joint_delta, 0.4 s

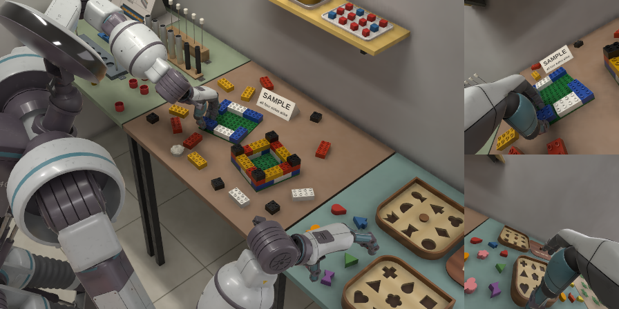R joints 38 30 34 133 38 -90 4, 598 -497 187, 37 -4 -93, 92 -11 37, 119, tips 21 -14 152, 30 130 154, 6 130 155. L joints 132 61 -122 133 37 -82 111, 621 272 38, 6 4 -100, -88 -46 -7, 26, tips 21 -36 153, 29 -81 154, 5 -82 154. Torso joints 379. Base. Camera 4 -1107 1281, 34 65 -68, 89 -46 -1

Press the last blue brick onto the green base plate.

Rt500500500i500500500m500500500 L495493502493503506498485t502473491i500519494m500509496 B500500500
